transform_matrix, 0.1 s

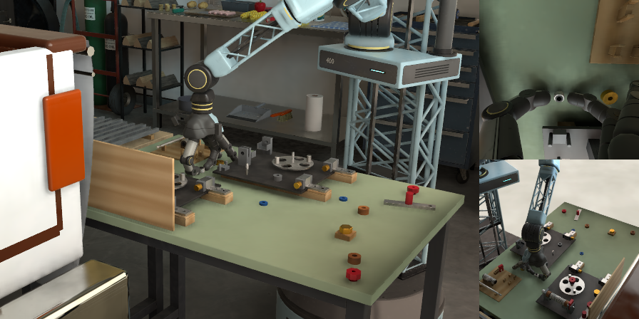R 717 -9 4, 0 0 -100, -95 -31 0, 27, tips 0 -27 158, 30 124 157, 0 24 160, -30 125 157. Base. Camera 1804 1549 674, -59 -75 -32, -79 61 2
matrix: 0.310 -0.951 -0.003 0.717 -0.951 -0.310 0.001 -0.009 -0.002 0.002 -1.000 0.004; gripper: 0.027; thumb: 0.000 -0.027 0.158; index: 0.030 0.124 0.157; middle: 0.000 0.024 0.160; ring: -0.030 0.125 0.157
base: 0.000 0.000 0.000

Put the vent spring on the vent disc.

matrix: 0.311 -0.950 -0.002 0.717 -0.950 -0.311 0.001 -0.009 -0.002 0.002 -1.000 0.004; gripper: 0.026; thumb: 0.000 -0.025 0.158; index: 0.030 0.125 0.157; middle: 0.000 0.022 0.160
